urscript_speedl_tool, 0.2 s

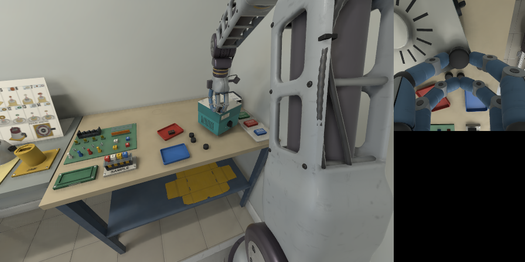R 92 333 581, 0 100 0, 32 0 -95, 23, tips 19 -19 147, 18 20 147, -18 6 143, -18 -6 143. Base. Head -19 39. Camera 503, 0 63 78, 100 0 0

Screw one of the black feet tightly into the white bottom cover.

speedl(in_tool([0.005, 0.020, -0.005, 0.00, 0.01, -1.25]), a=5)
rq_move(208)
set_thumb([0.000, 0.000, 0.000])
set_index([0.000, 0.012, 0.001])
set_middle([0.000, 0.011, 0.001])
set_ring([0.000, -0.011, 0.001])
set_base([0.000, 0.000, 0.00])
set_head([0.00, 0.00])
